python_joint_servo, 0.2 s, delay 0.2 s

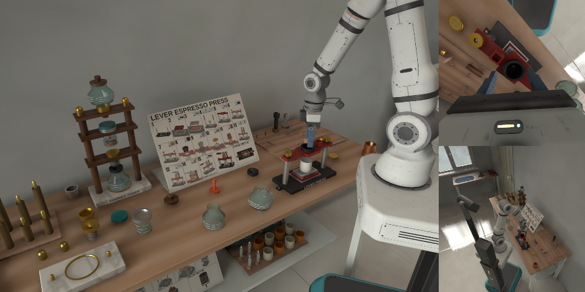R joints 30 14 140 0 26 142, 341 -164 164, -1 0 -100, -14 99 0, 67. Torso joints 539. Base. Camera 308 952 717, 29 -83 -47, -95 -32 -2
arm.servo_j([0.527, 0.239, 2.448, -0.006, 0.462, 2.477])
arm.gripper.move(0.067)
torso.move(0.539)
base.move(0.000, 0.000, 0.000)

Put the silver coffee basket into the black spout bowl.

arm.servo_j([0.650, 0.219, 2.400, -0.006, 0.527, 2.072])
